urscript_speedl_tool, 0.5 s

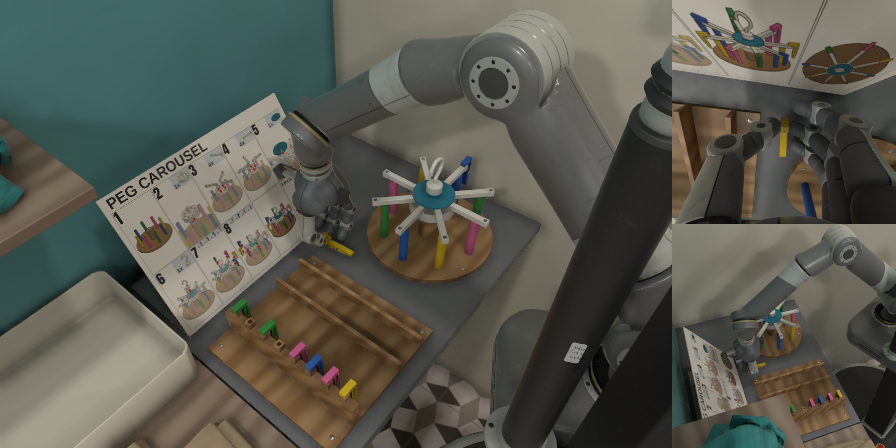R -58 809 773, 2 100 4, 57 -5 82, 8, tips 0 -16 177, 30 20 178, 0 15 177, -30 20 178. Base. Camera 847, -3 71 70, 100 4 0

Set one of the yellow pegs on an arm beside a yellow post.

speedl(in_tool([-0.022, -0.077, -0.108, 0.58, 0.36, -1.33]), a=5)
rq_move(255)
set_thumb([0.000, 0.000, 0.000])
set_index([0.000, 0.000, 0.000])
set_middle([0.000, 0.000, 0.000])
set_ring([0.000, 0.000, 0.000])
set_base([0.000, 0.000, 0.000])
